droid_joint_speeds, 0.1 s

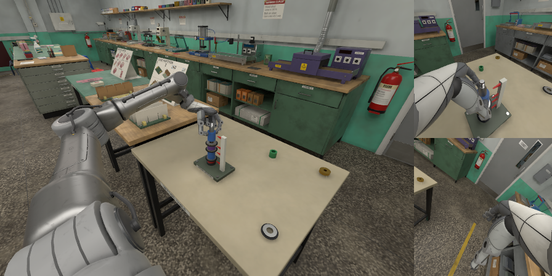R joints 71 77 -28 102 -101 96 -142, 578 -310 1108, 0 0 -100, 100 0 0, 104, tips 9 -10 133, 25 112 135, 7 113 135, -11 113 131. L joints 16 86 -2 88 121 -71 -4, 554 543 926, -14 -51 -85, -97 26 1, 15, tips 16 -29 122, 18 -72 124, 7 -48 68, -11 -46 60. Torso joints 589. Base. Head 49 32. Camera 114 69 1309, 56 64 -53, 75 -66 0

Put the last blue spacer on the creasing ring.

[0.00, 0.00, 0.00, 0.00, 0.00, 0.00, 0.00, 0.00, 0.000, 0.000, 0.000, 0.000, 0.000, 0.000, 0.000, 0.000, 0.000, 0.000, 0.000, 0.000, -0.01, -0.04, -0.03, 0.00, -0.03, 0.03, -0.02, 0.99, 0.000, 0.000, 0.000, 0.000, 0.000, 0.000, 0.000, 0.000, 0.000, 0.000, 0.000, 0.000, 0.000, 0.000, 0.000, 0.00, 0.00, 0.00]
